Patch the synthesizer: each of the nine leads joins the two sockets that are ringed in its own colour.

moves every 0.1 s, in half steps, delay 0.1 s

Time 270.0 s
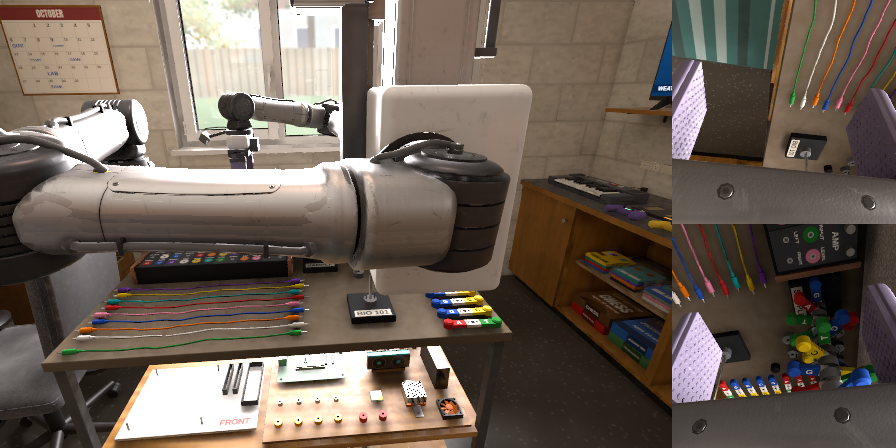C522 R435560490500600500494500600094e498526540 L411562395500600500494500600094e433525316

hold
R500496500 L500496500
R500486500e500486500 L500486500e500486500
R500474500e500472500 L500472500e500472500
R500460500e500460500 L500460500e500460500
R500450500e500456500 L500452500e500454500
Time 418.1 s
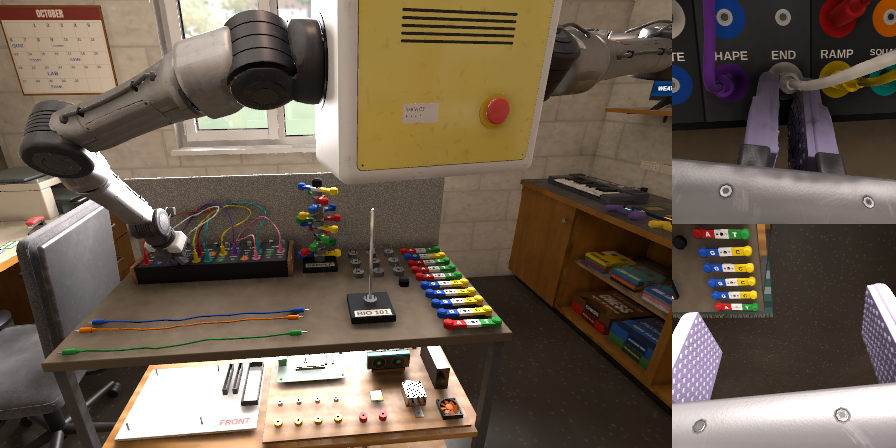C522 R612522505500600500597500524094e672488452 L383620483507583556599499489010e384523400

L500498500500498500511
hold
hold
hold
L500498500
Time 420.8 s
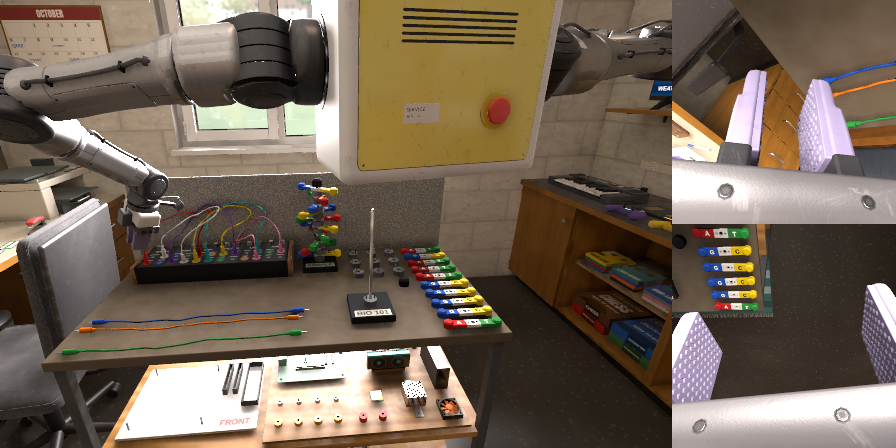C522 R612522505500600500597500524094e672488452 L368597457462592505565530430024e379507388

L476522461475520526500
L479524461474520525500
L479524461474520525500
L478524462477522525500
L478524462477522525500e503514514
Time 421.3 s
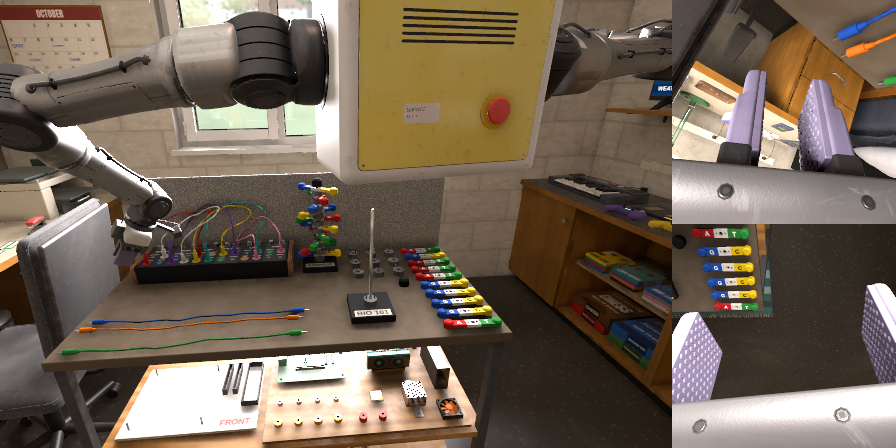C522 R612522505500600500597500524094e672488452 L362603447442582495544526414024e380510390

L479526464477520525500e503514520
L481526465475520526500
L482530467475520526500
L483532465474520525500
L484538468475520523500
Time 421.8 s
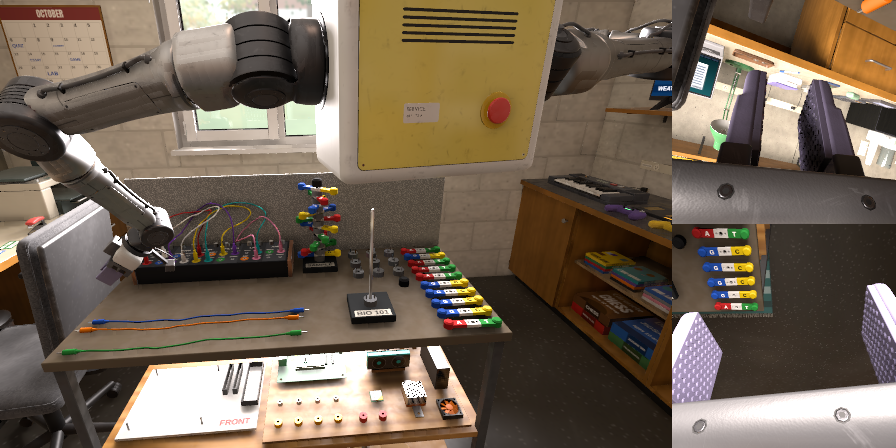C522 R612522505500600500597500524094e672488452 L356610437424564492522514403024e381514394

L484542468478520523500
L485548469485514516500
L489548473493506507500
L492530485497502503500
hold
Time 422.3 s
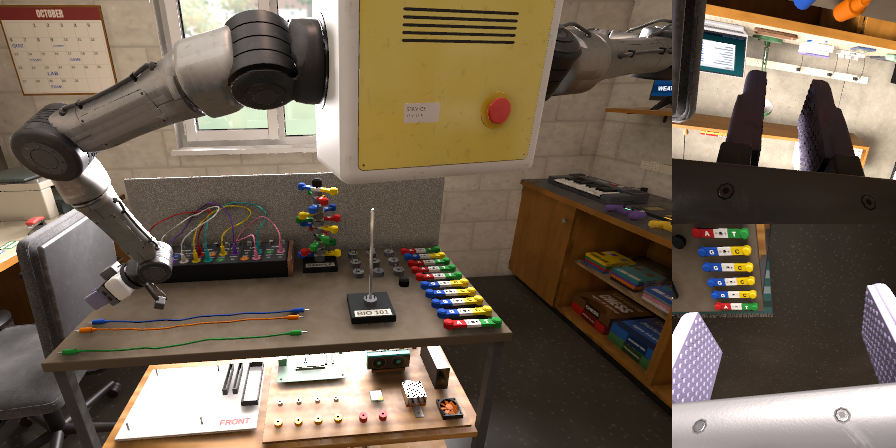C522 R612522505500600500597500524094e672488452 L352621429414550494507500400024e384524399

hold
hold
L500526503
L500550503
L502556504
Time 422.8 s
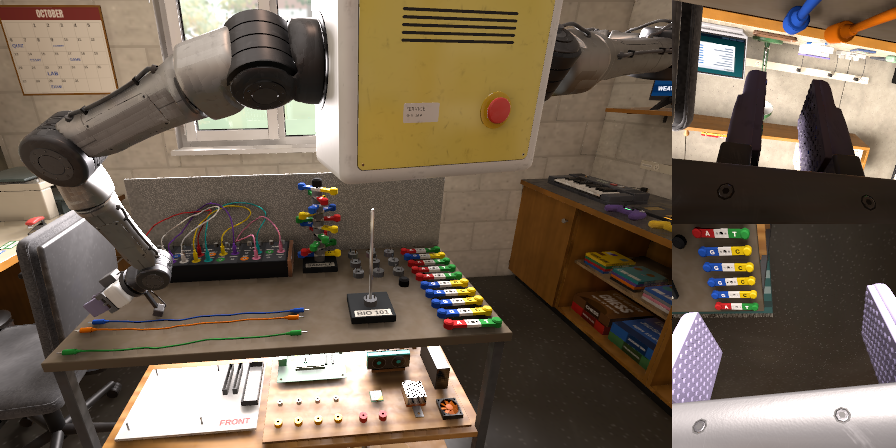C522 R612522505500600500597500524094e672488452 L352626429413549494507500400024e385526400

L501542501
L500522500
hold
L500504500
L500504500501500499476
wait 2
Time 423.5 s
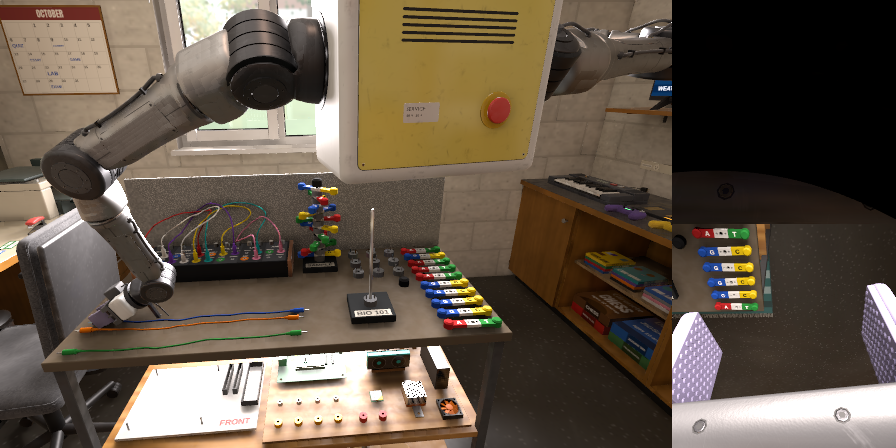C522 R612522505500600500597500524094e672488452 L352633429413549494507500400024e389533404

hold
hold
hold
L500504503
hold
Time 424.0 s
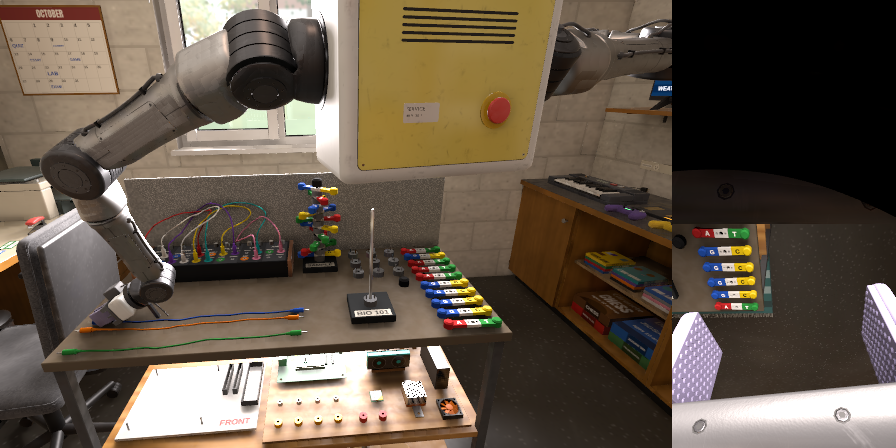C522 R612522505500600500597500524094e672488452 L352633429413549494507500400010e389533404

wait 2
L509474505504498496500e487472493
L514444508507494490500
L513428512512488484500
L512434517519482480500
L513442524523478475500
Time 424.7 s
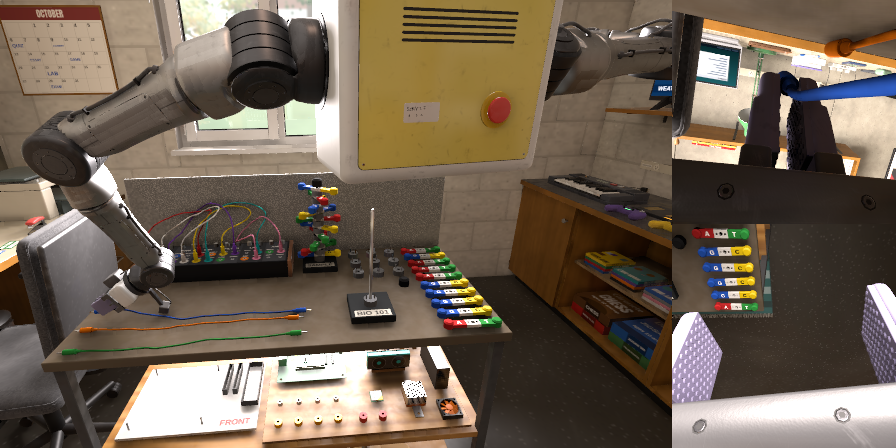C522 R612522505500600500597500524094e672488452 L354624431417555493511504401009e385525400

L512446531523478472500
L509450534522478474500
L510454537523480475500
L512460539523480475500
L511462541523478472500
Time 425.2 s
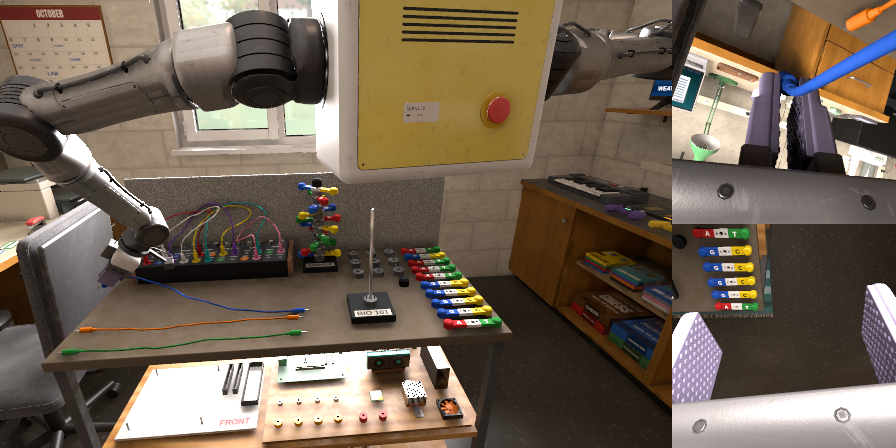C522 R612522505500600500597500524094e672488452 L357610438433574492533519407009e381513391

L510464545523478472500
L510466545522478474500
L508468546523478475500
L508472546525478474500
L508472546525480474500
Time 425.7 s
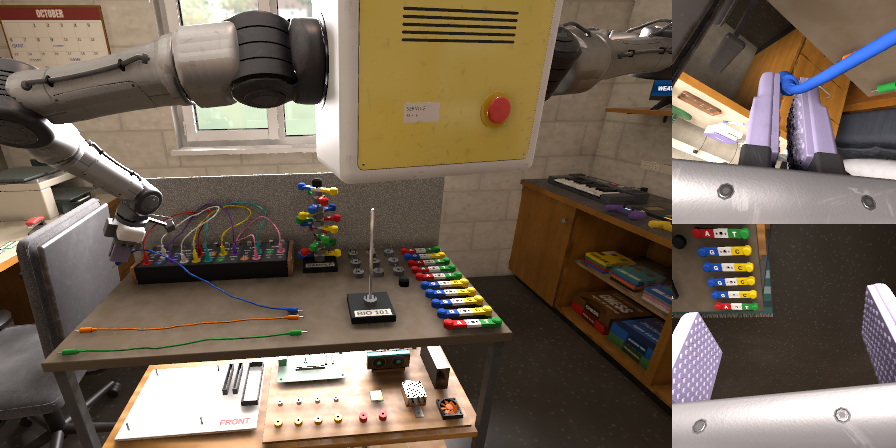C522 R612522505500600500597500524094e672488452 L360601449454589497555526421009e380508388

L507474545522480474500
L507474545522478474500
L508474546523478475500
L508476546525478474500
L507476545523480472500
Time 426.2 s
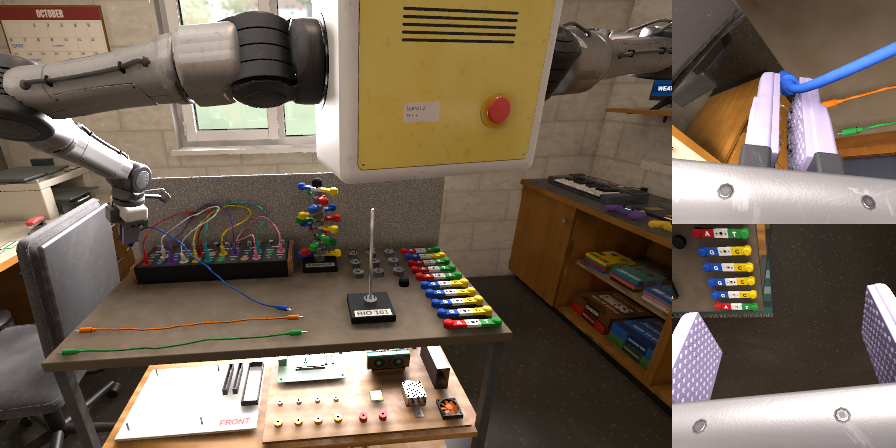C522 R612522505500600500597500524094e672488452 L363594462476597510575525439009e379506388

L507476545522480474500
L507478545523478475500
L510488545523478475500
L510500545523480475500e500504517
L508520538525480474500e501510523
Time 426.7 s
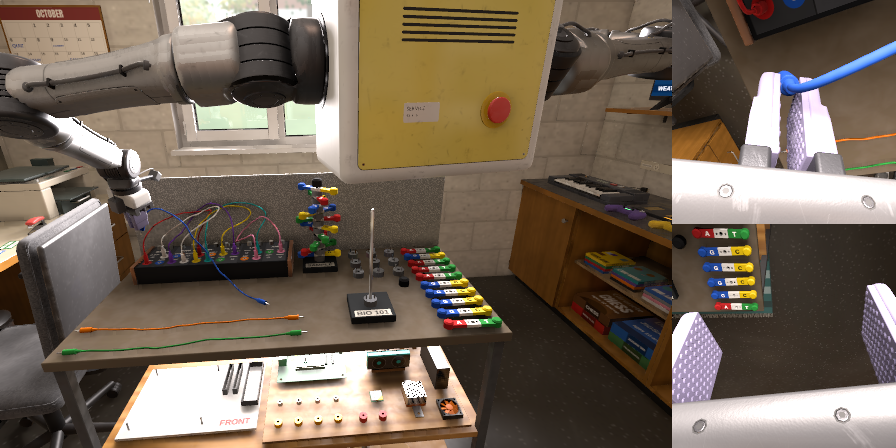C522 R612522505500600500597500524094e672488452 L365589473495596527590516459009e379506389

L504538525525478474500
L502560510522480474500
L500574503519482477500
L497582503512488487500
L497580506
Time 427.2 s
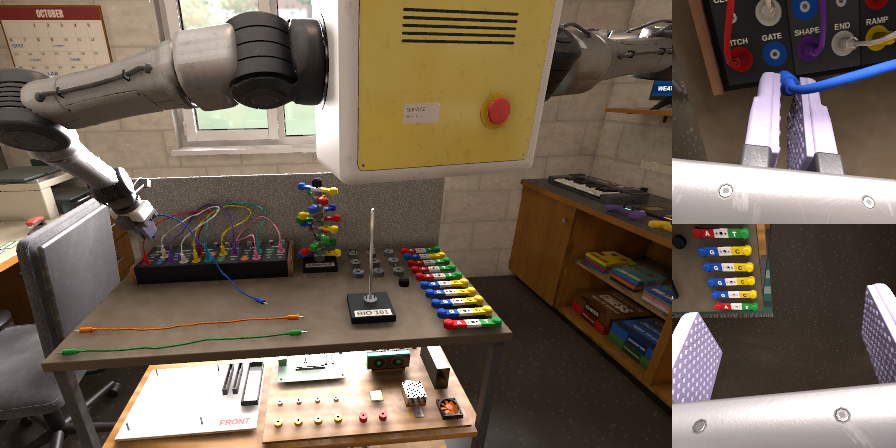C522 R612522505500600500597500524094e672488452 L366602479511588547598499479009e381515395

L499564513
L499544516
L499522510
L499508504
hold
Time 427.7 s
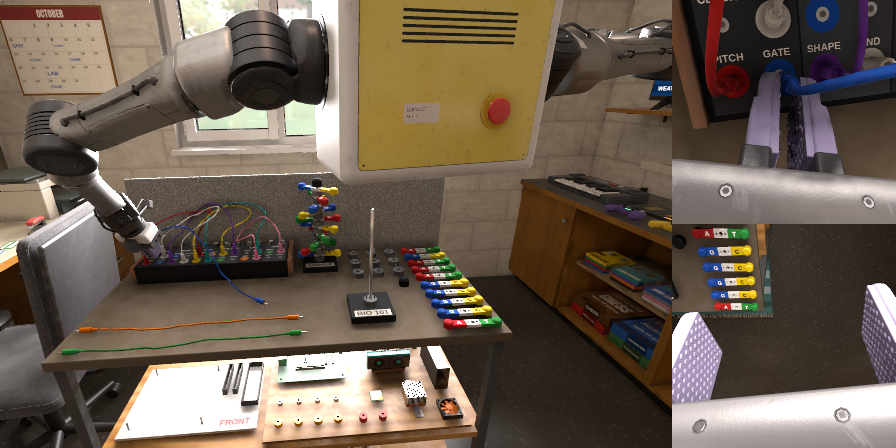C522 R612522505500600500597500524094e672488452 L366614482511587548598499480009e384522401

hold
hold
L499502499
L499506499
L500510500
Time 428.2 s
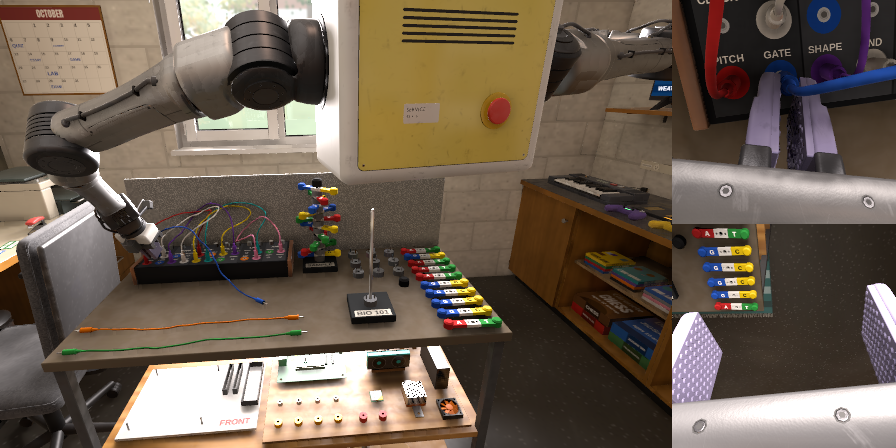C522 R612522505500600500597500524094e672488452 L365615482511587548598499480009e384523401

L500512500
L500512500
L500514500
L503516500
L506520497497500500500
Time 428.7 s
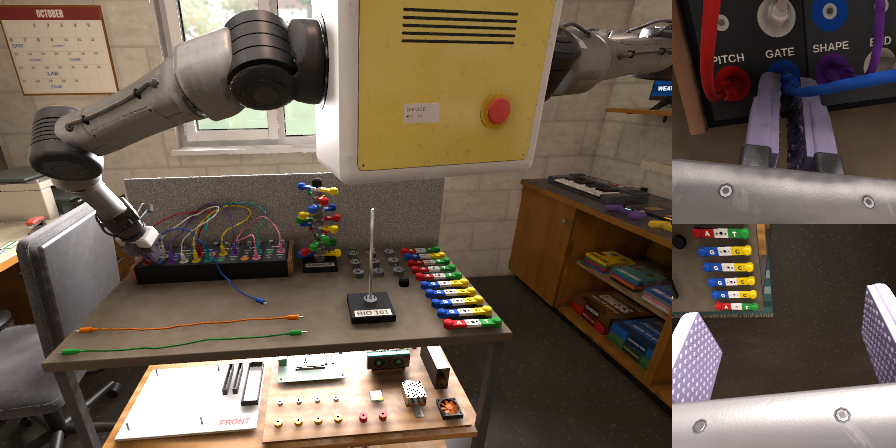C522 R612522505500600500597500524094e672488452 L365617482511587548598499480010e385525402

L507522496496500499500
L508526494
L510530493494500500500
L510528493
L510524493493502499500
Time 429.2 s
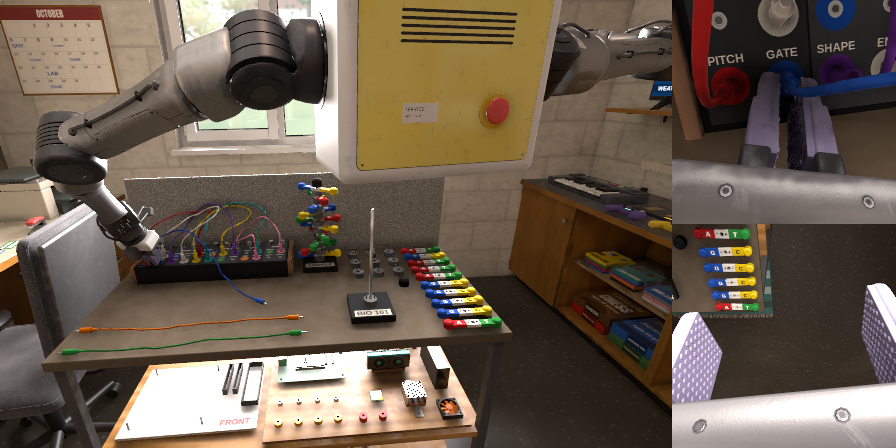C522 R611522505500600500597500524094e672488452 L365620482511587548598499480010e386527402

hold
hold
L507514496497500500500
L504504498500500500500
L503500500
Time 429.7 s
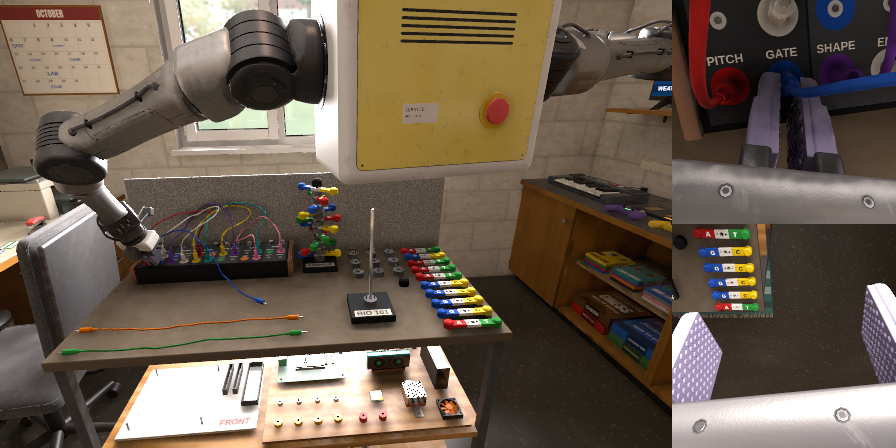C522 R612522505500600500597500524094e672488452 L365620482511587548598499480009e386527402

L501496501499500499511
hold
hold
hold
hold
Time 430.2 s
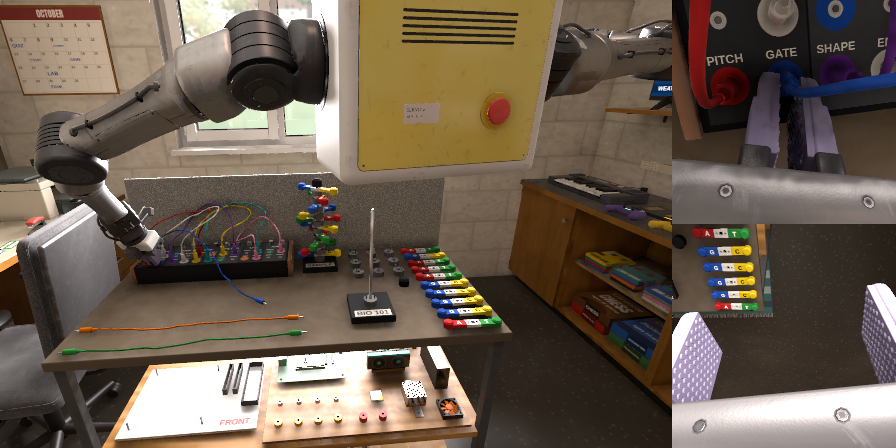C522 R612522505500600500597500524094e672488452 L365620482511587547598499480015e386527402

hold
hold
hold
L498468493500500500505e488468486
L498434490e478442474
L494408486490494496500
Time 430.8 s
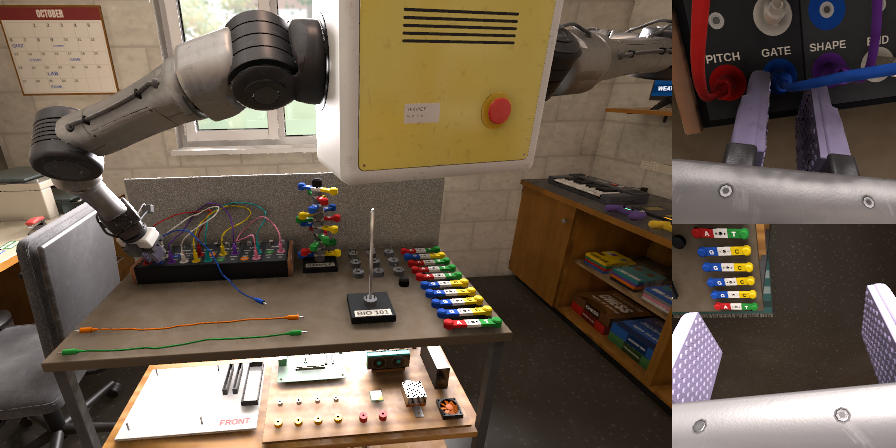C522 R612522505500600500597500524094e672488452 L366615481511587548598498480020e385525402

L501406484479488491500
L509408481471482487500
L519420480468480487500
L537440475467480485500
L557462471467480485500
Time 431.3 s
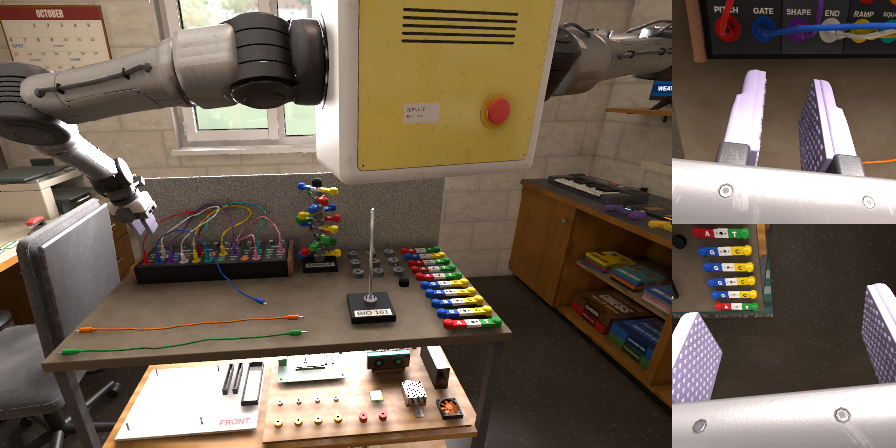C522 R612522505500600500597500524094e672488452 L368593476513594531599488495025e380509395

L569488471466480484500
L573508472466480484500
L576520475466480484500
L574522477467480485500
L573522478468480484500
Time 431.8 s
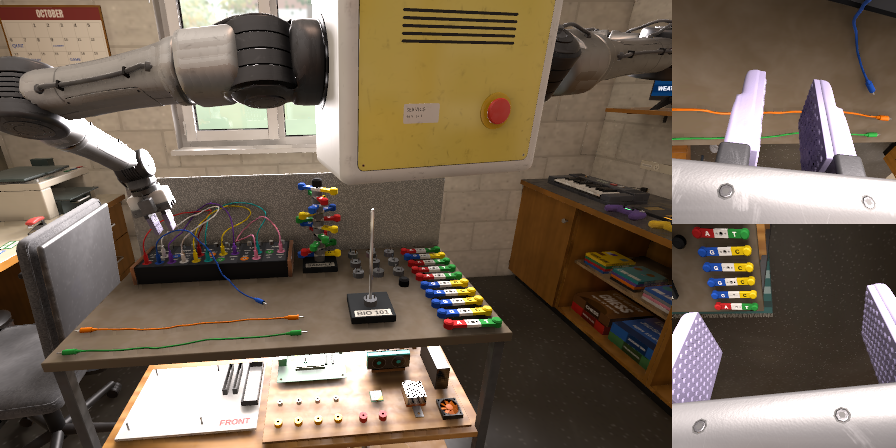C522 R612522505500600500597500524094e672488452 L385592469523597505596477518025e380507395

L571522477468480484500e505510530
L571524477467480485500e505506532
L572522480467480485500e507512534
L572522480467480485500
L570522478467480485500
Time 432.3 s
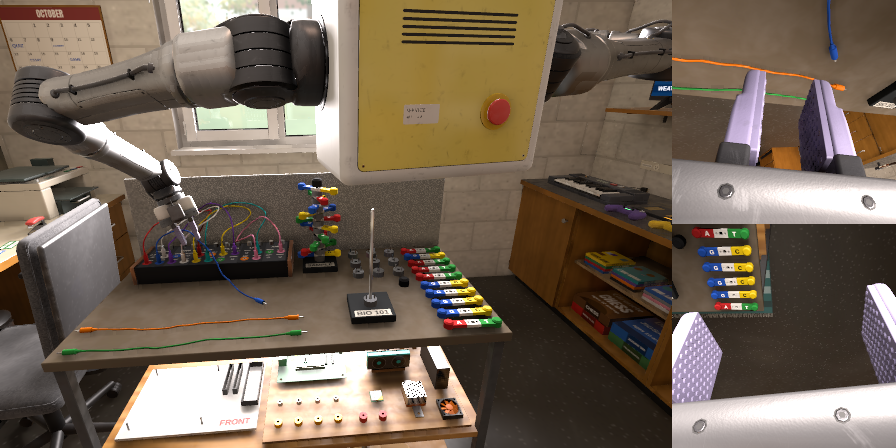C522 R612522505500600500597500524094e672489452 L404598463536592482587474543025e381510403

L570524478467480485500
L570522481468480484500
L570522481468480484500
L570524481467480485500
L567526481467480485500
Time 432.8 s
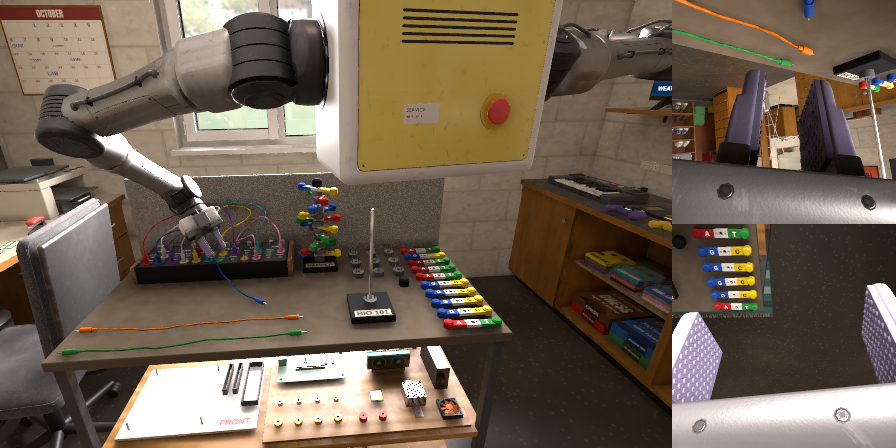C522 R612522505500600500597500524094e672488452 L422604457552578465574479564025e384516410

L567528481467480485500e519532529
L565530481467478485500e521534528
L563534483468480487500
L560544483470480485500
L556548484471482487500
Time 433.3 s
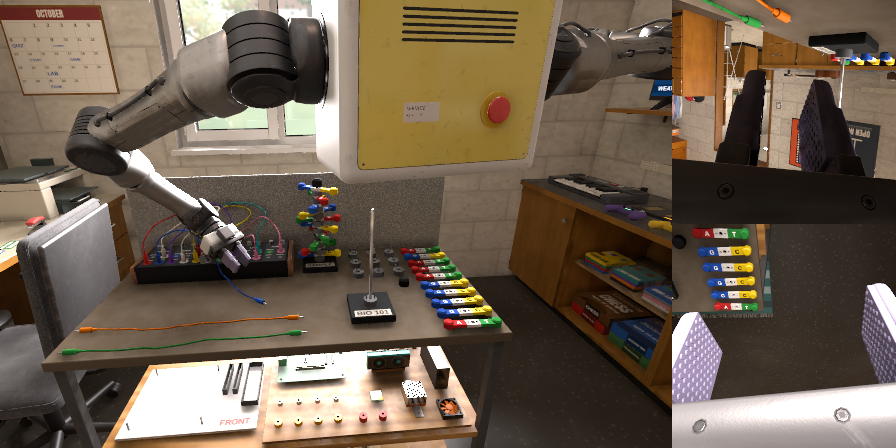C522 R612522505500600500597500524094e672488452 L441613452569557455557494582025e391528418

L543552486481488491500
L532548489493494496500
L517530494
L506512497
hold
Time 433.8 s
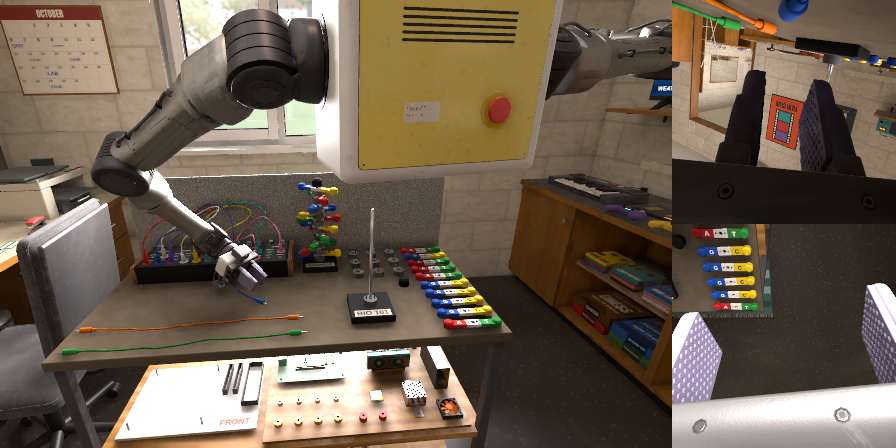C522 R612522505500600500597500524094e672488452 L448623449574549455552500585025e396537421

hold
L499524499
L496548499
L498554496e527534518
L500542497
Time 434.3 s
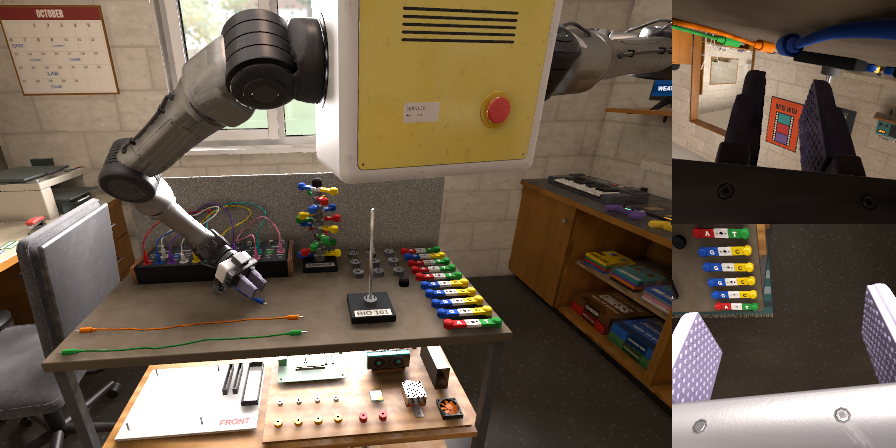C522 R612522505500600500597500524094e672488452 L447629449574550455552500585025e398540421

L499524501
hold
L500504500499500501474
hold
L499504499501500501500
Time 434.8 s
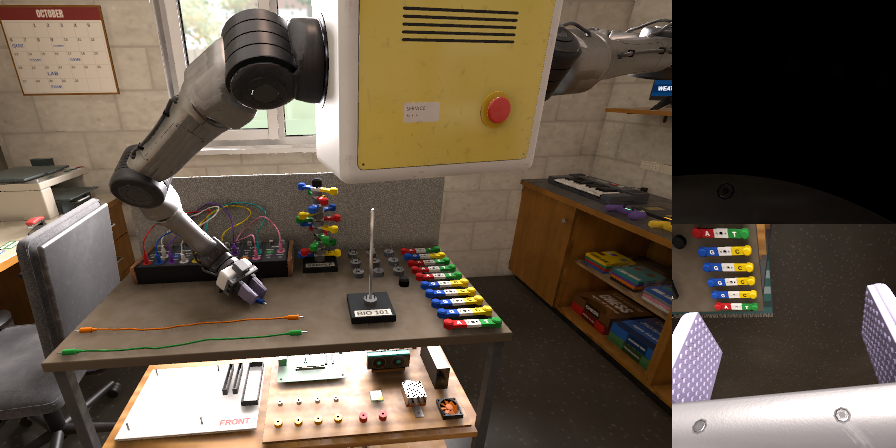C522 R612522505500600500597500524094e672488452 L447633449574549454552500585025e402544423

hold
hold
hold
hold
hold
L495474506503500503500
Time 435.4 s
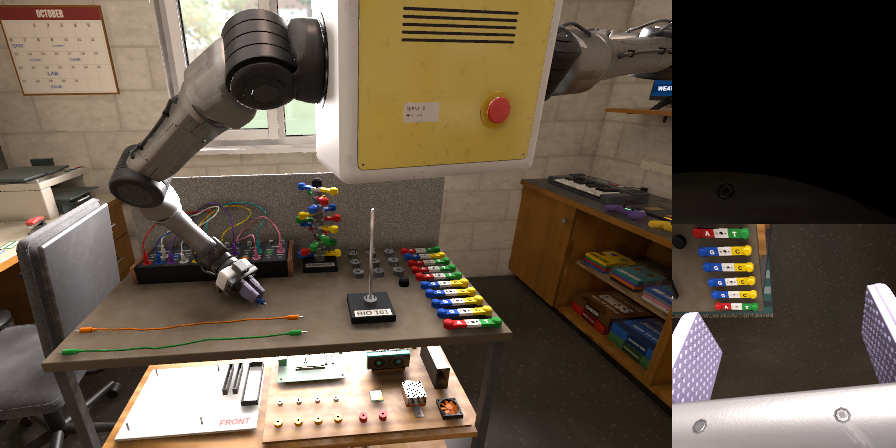C522 R612522505500600500597500524094e672488452 L447633449574549455552500585011e401544423

L485442510504500507500
L468414519508500515500
L455406527512498522500
L449406537518498528500e451408476
L440414543518498531500e461414480
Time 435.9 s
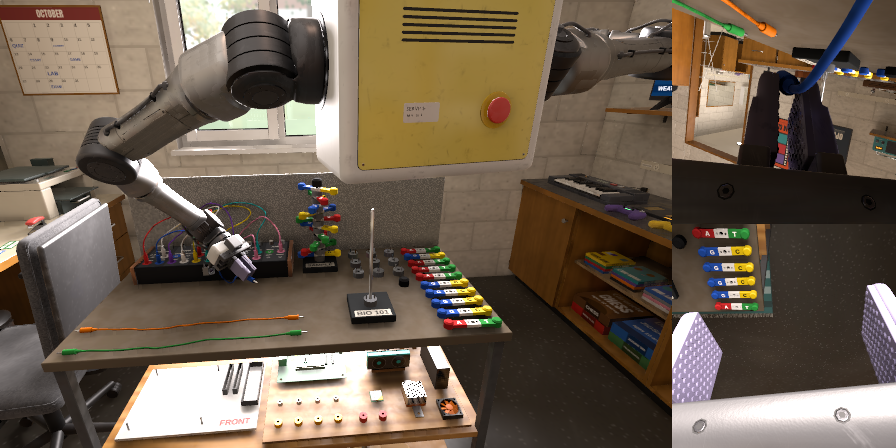C522 R612522505500600500597500524094e672488452 L440615454568562459551500586010e392531419

L432422549518498531500
L425430553518498531500
L421436557519498532500
L418438560519498532500
L417440559519498535500
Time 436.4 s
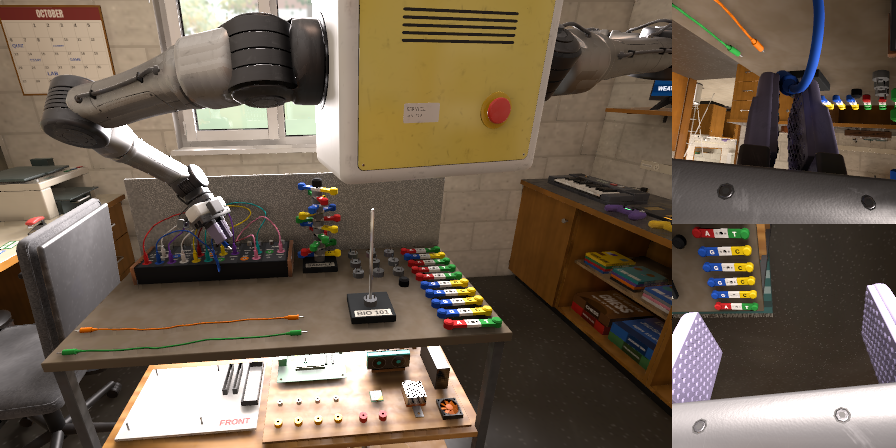C522 R612522505500600500597500524094e672488452 L422596467548584473550499587010e385512414

L417440559519498535500e493456496
L417442559519498535500e496458504
L417442562521498533500
L417442562519498535500
L415442560519496535500
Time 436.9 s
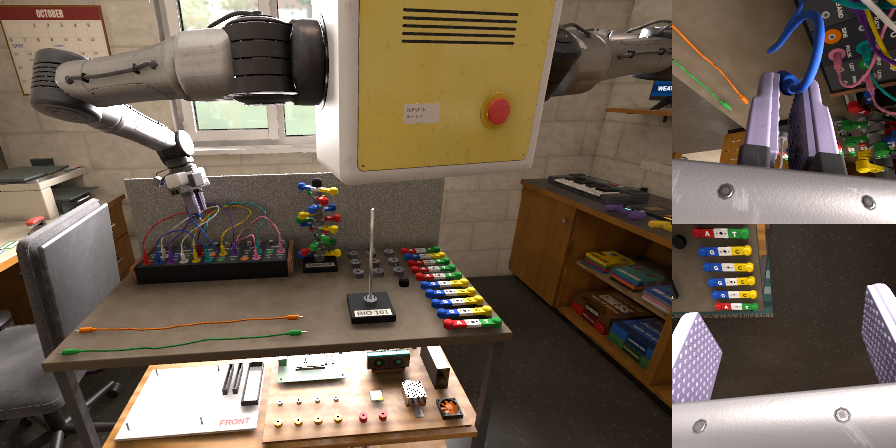C522 R612522505500600500597500524094e672488452 L398579485517598492549498587010e383501414

L417442562521496536500
L418446560522498535500
L424464557519498532500
L434490550518498531500e508490527
L465536531516498529500e506506517
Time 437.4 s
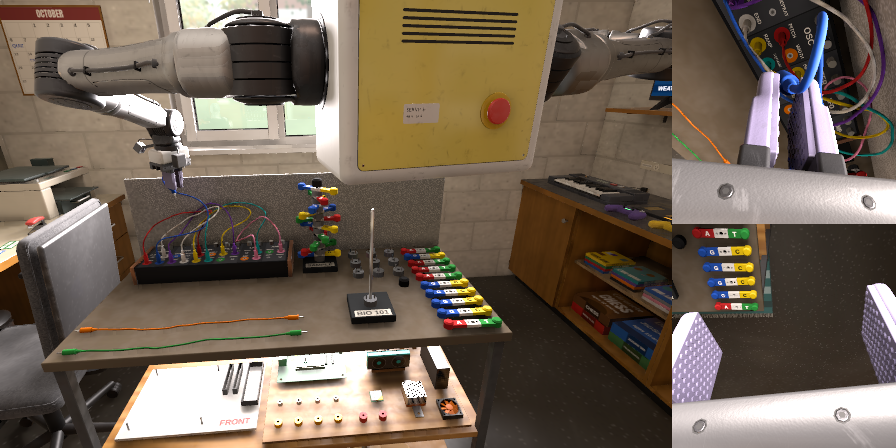C522 R612522505500600500597500524094e672488452 L379569499491599509547497588010e384497416

L499576510516500529500e505524510
L517606494515498528500e506540511
L518610492518498528500e509544514
L514614494516498526500e513552521
L510612493513500521500e518558528
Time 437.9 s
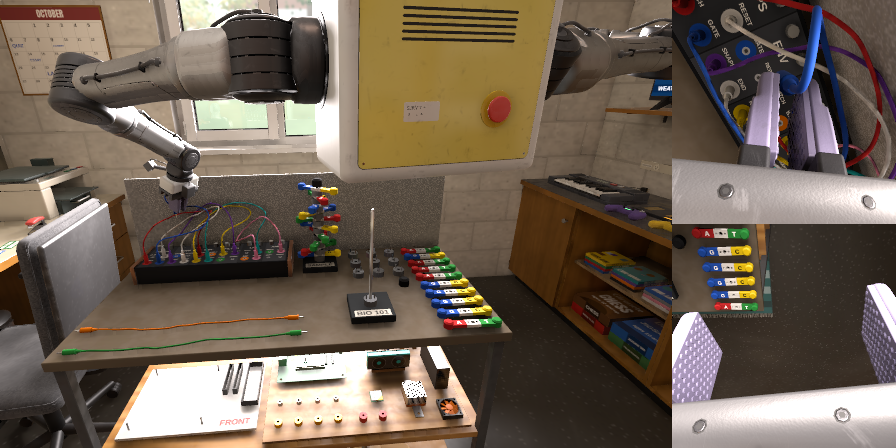C522 R612522505500600500597500524094e672488452 L379590501466591523547495588010e386503421

L506602497507500513500e522554529
L501590499e522550523
L500570500e520540522
L498550496
L495524487
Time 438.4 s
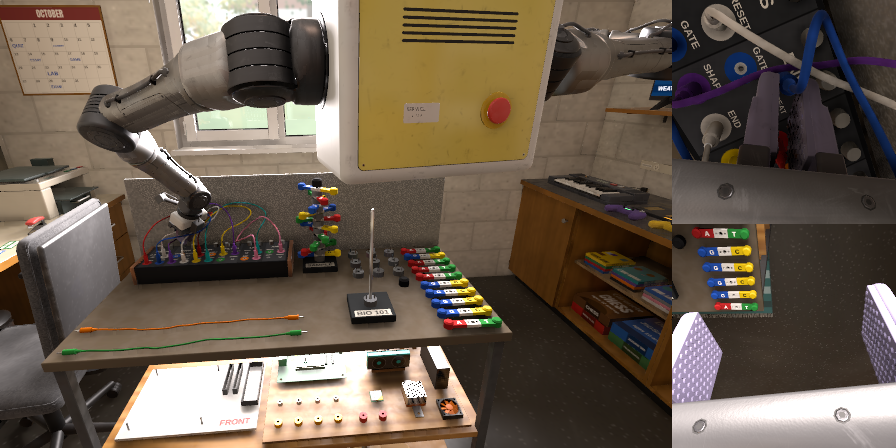C522 R612522505500600500597500524094e672488452 L380613500459587527547495588010e391516427

L489508476
L484500468
L485498469
L491498480
hold
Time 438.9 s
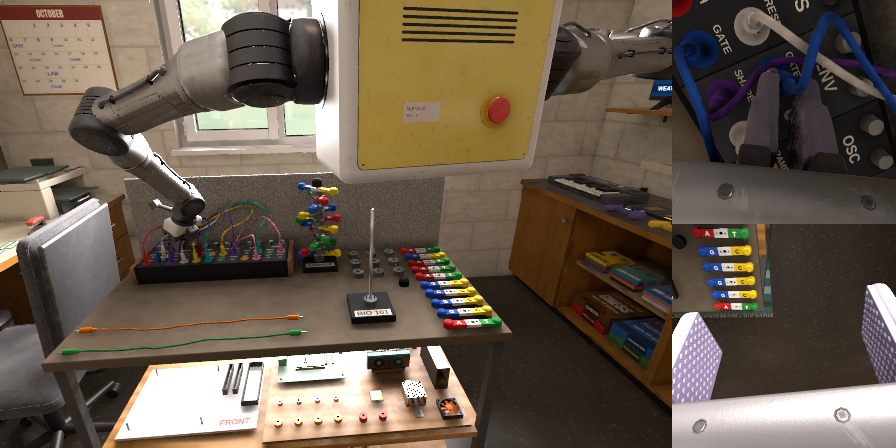C522 R612522505500600500597500524094e672488452 L377614494459587527547495588010e389517424

hold
hold
L500504500501500501500
L499510499503500503500
L500512497
L501512499
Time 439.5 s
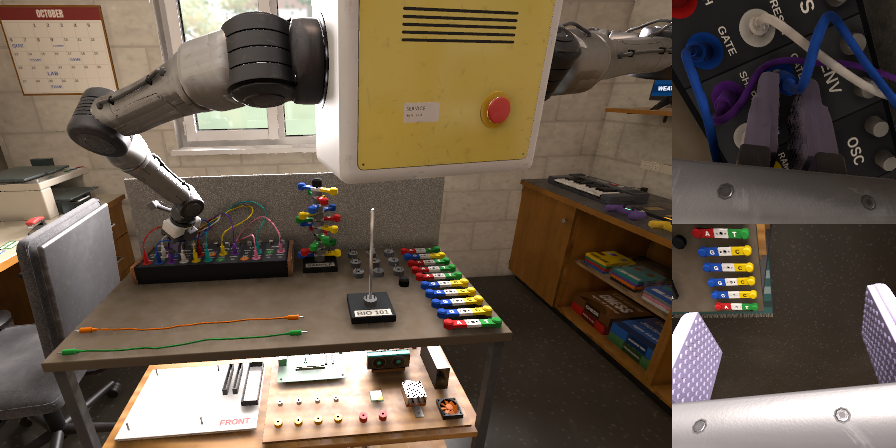C522 R612522505500600500597500524094e672488452 L376615494458587528547494588010e389518423

L500512500
L500514500
L501516499
L501520496499502499500
L503522494497502497500
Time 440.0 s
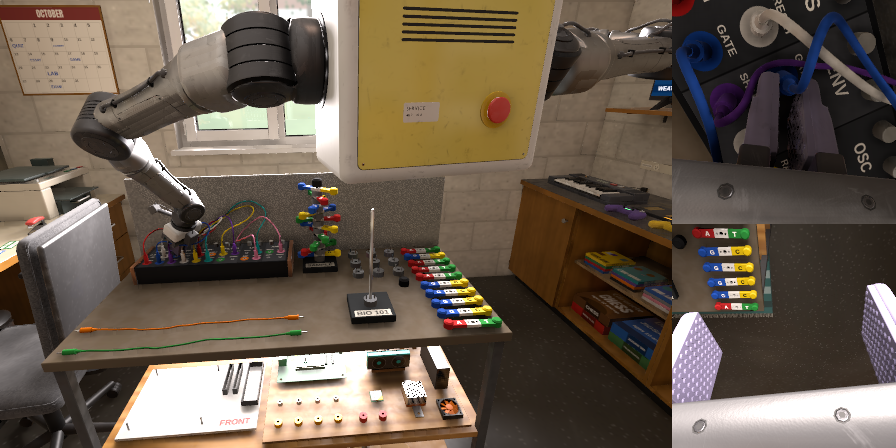C522 R612522505500600500597500524094e672488452 L377618494458586528547494588010e390520424

L503526491
L504530490497500497500
L505528489
L507526490496500496500
hold
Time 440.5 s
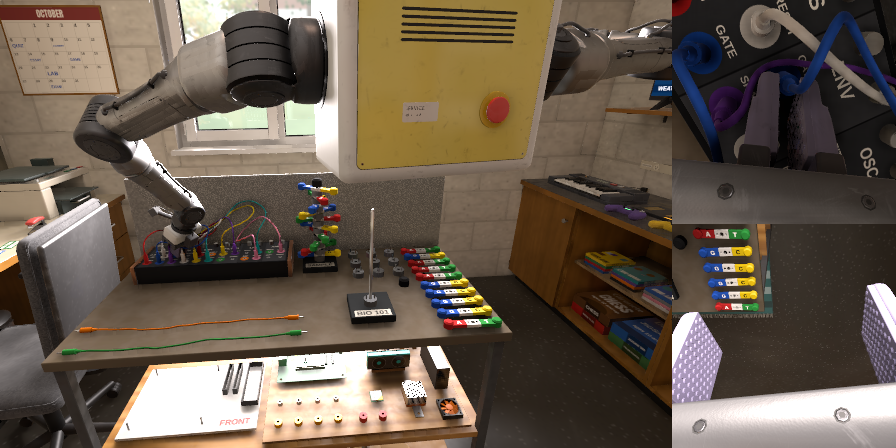C522 R611522505500600500597500524094e672488452 L376620494458586528547495588010e391521424

hold
L504514493500500497500
L503506497501500499500e500496503
L503500500
L503498500500500500510
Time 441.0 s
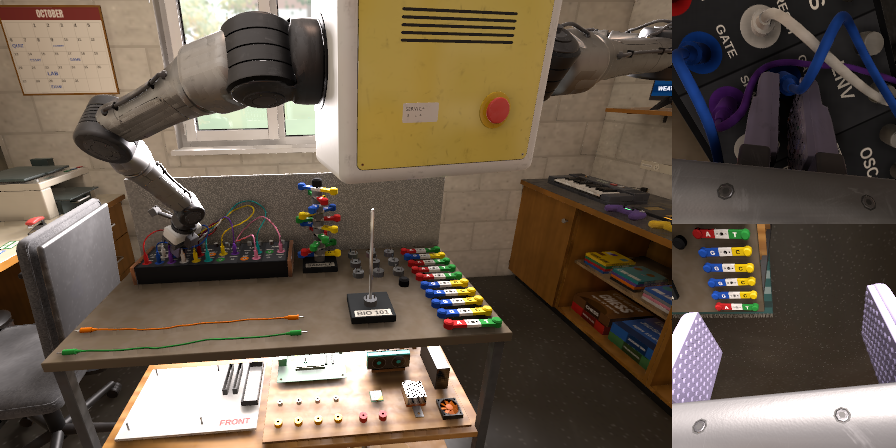C522 R612522505500600500597500524094e672488452 L376620494458586528547494588010e391520425

L501498501
hold
hold
hold
hold
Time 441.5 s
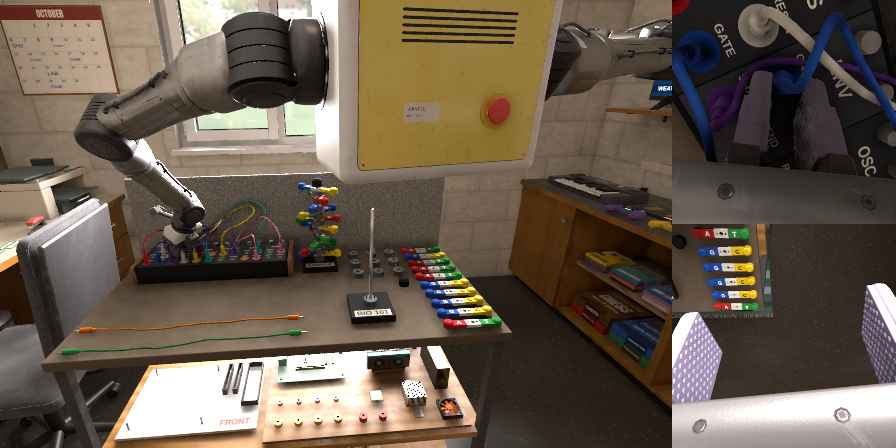C522 R612522505500600500597500524094e672488452 L377619494458586528547494588020e391520425

hold
L501500499
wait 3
L503468497500500500504
L506434497
L503412494490508502500
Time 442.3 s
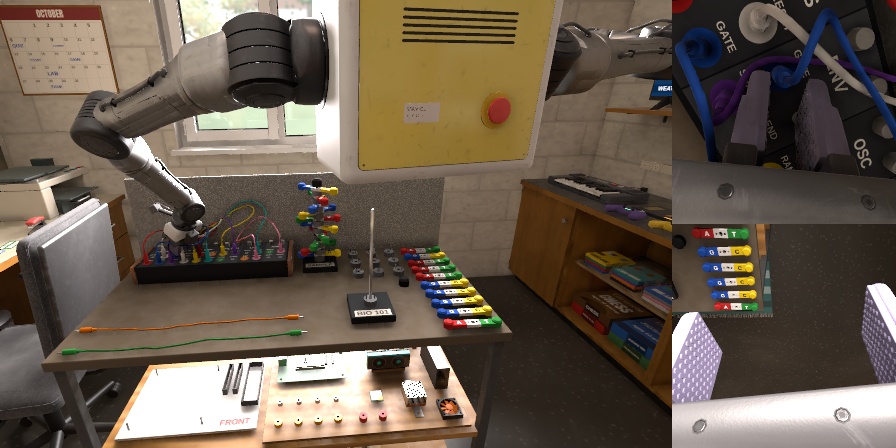C522 R612522505500600500597500524094e672488452 L377615493458586528547494588020e390519424

L504410493482518505500e480440478
L504416493476526505500e484440485
L504426493472528506500e490448490
L503430491469528507500e494456497
L503428494469528507500
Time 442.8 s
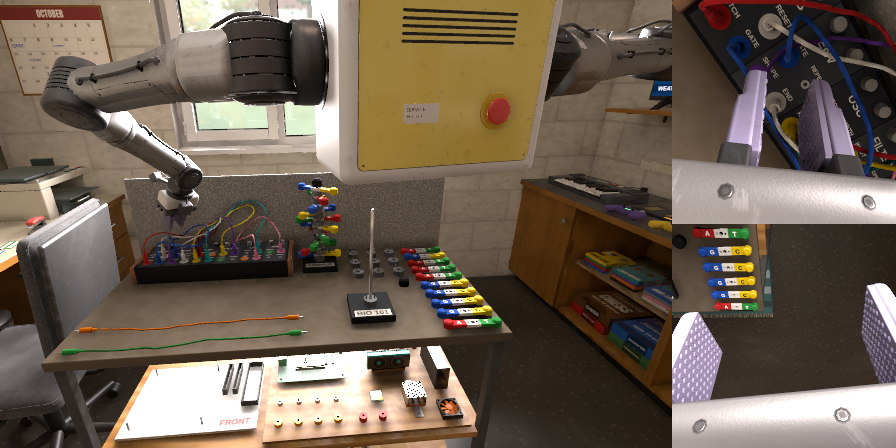C522 R612522505500600500597500524094e672488452 L378594491459589520563512577024e385505418

L501428493470528505500
L500430492472528506500
L501430490472528506500e495476487
L500432486471528508500e495482482
L493440469471528508500e494482475
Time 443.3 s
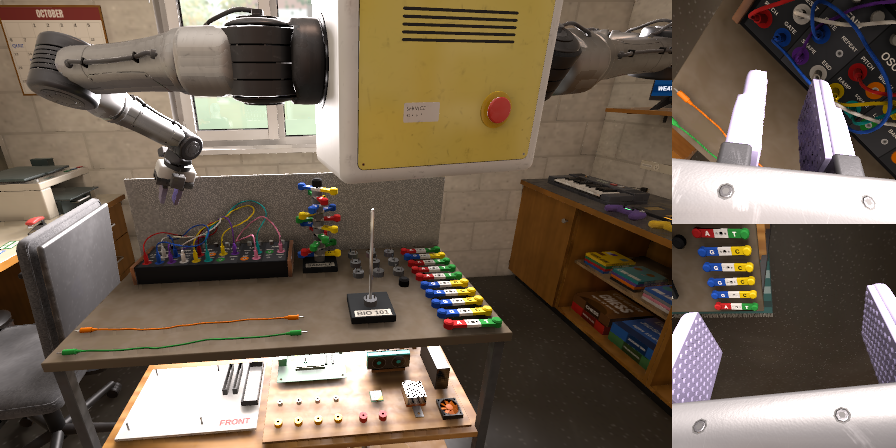C522 R612522505500600500597500524094e672488452 L379575489457590508578533553024e383496415

L485454452471528508500
L479478441470528505500
L477502437470528505500
L476516436471528508500
L474522437471528508500e490516461
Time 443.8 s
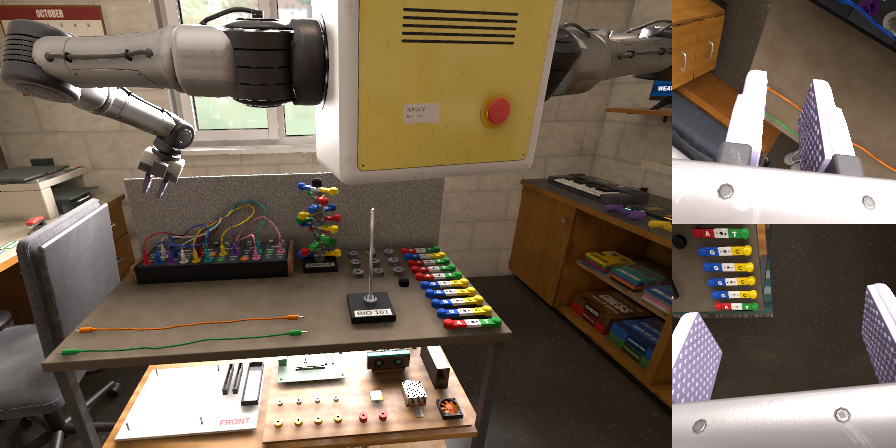C522 R612522505500600500597500524094e672488452 L374568476451587496585548521024e381493406

L474524440472528506500
L473524439472528506500
L474524440472528506500e498516462
L476524441472528506500e498520462
L476524441469528507500e498512465
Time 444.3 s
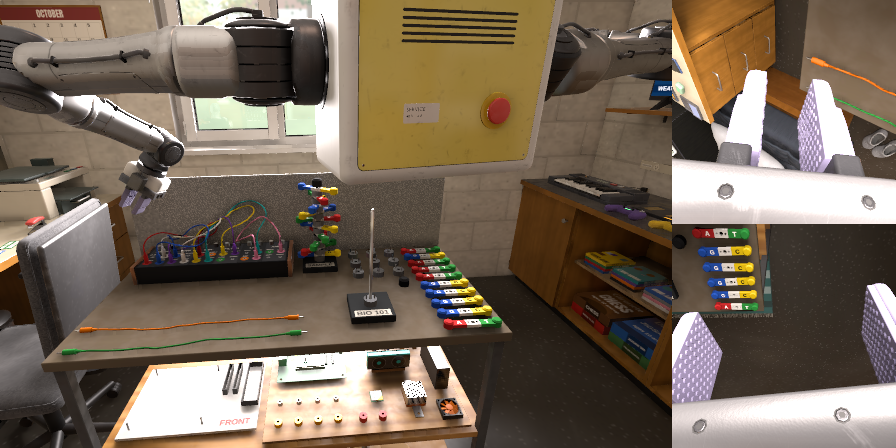C522 R612522505500600500597500524094e672488452 L367574460444582488583555486024e379496397

L476522441471528508500e499512466
L476524441472528506500e499510463
L476524441472528506500e500512465
L476524441472528506500e502512466
L476524444472528506500e502512466
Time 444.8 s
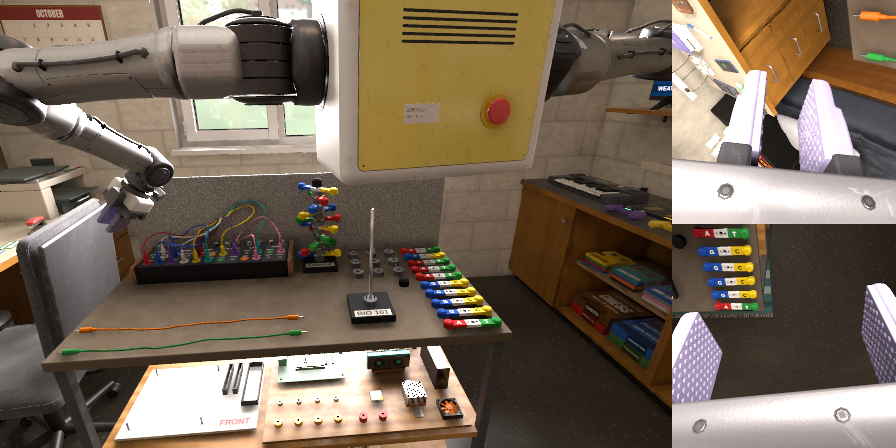C522 R612522505500600500597500524094e672488452 L360580445435574483571552452024e379500387

L477528445471528508500
L477530448471530508500
L480534451472530506500
L480540454472528506500
L483546459472528506500
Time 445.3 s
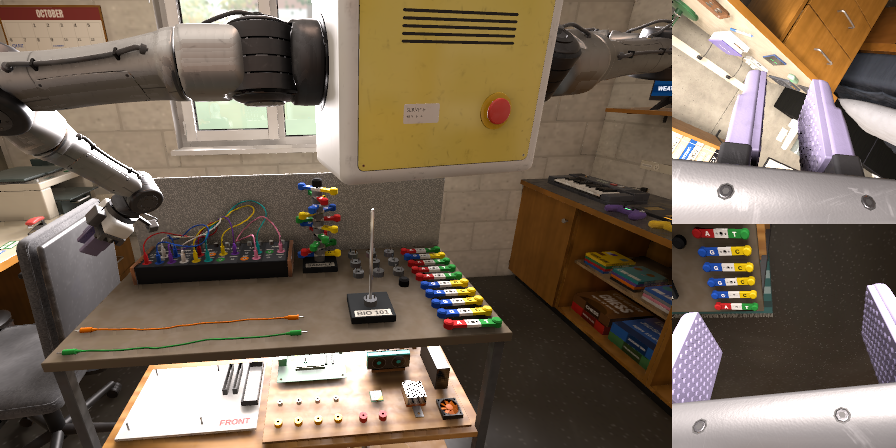C522 R612522505500600500597500524094e672488452 L354588432426565483551539424024e379502380

L485550466472528506500e503524506
L488556469472528506500
L489560473470528505500
L491560483472528506500
L494562489472528506500e507544534
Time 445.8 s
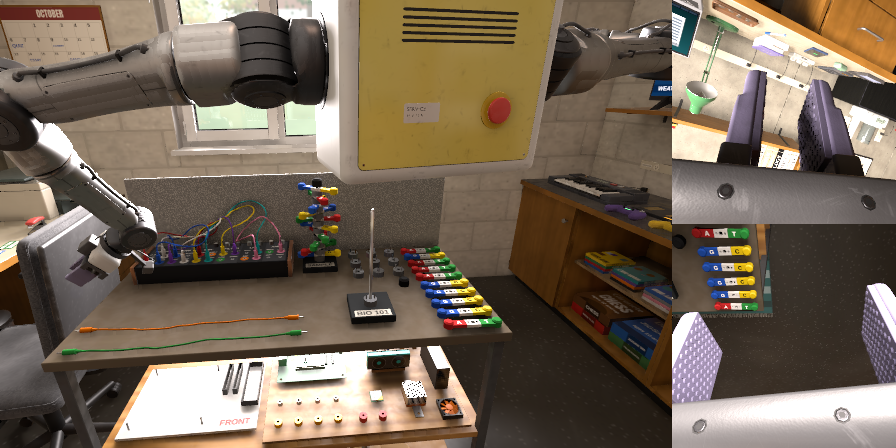C522 R612522505500600500597500524094e672488452 L350602424418556487528519406024e380508383

L497568492472528506500
L500572492475526506500
L498568496483518503500
L498558493493508502500e513546521
L498534496497502500500e509530505
